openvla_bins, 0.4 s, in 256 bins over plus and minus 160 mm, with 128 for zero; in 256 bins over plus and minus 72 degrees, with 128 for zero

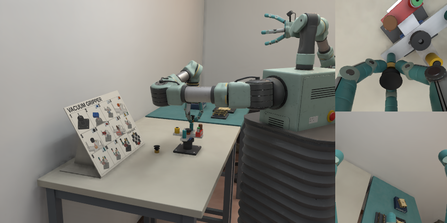R 501 -412 1604, -91 -3 41, 40 -33 86, 142, tips 0 -82 147, 71 41 147, -71 41 147. L 118 38 1530, -1 97 24, -47 21 -86, 16, tips 0 16 146, 13 -8 146, -15 -8 146. Base. Camera 538, 1 -97 -24

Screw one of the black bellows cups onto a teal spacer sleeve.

128 128 128 128 128 128 255 128 128 128 128 128 128 128 128 128 128 131 128 128 128 128 1 128 127 128 126 128 127 129 129 127 128 128 128
